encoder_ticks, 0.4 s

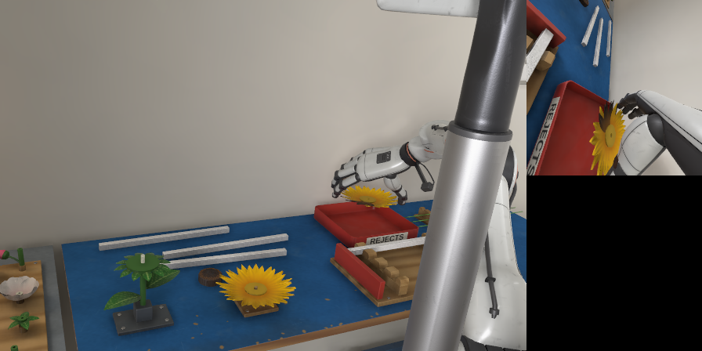R joints 10 47 57 -115 -64 75, 888 -14 103, 54 -9 -84, 18 98 1, 136, tips 21 -26 169, 31 163 168, 6 161 171, -18 156 169, -40 153 142. Torso joints 337. Base. Camera -491 361 659, 94 -4 -35, -2 -100 8
2166,2581,2691,745,1319,2901,136,21,-26,169,31,163,168,6,161,171,-18,156,169,-40,153,142,337,0,0,2048

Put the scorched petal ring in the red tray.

2170,2617,2741,792,1384,2784,136,19,-18,171,30,155,171,7,156,173,-18,156,169,-40,153,142,337,0,0,2048
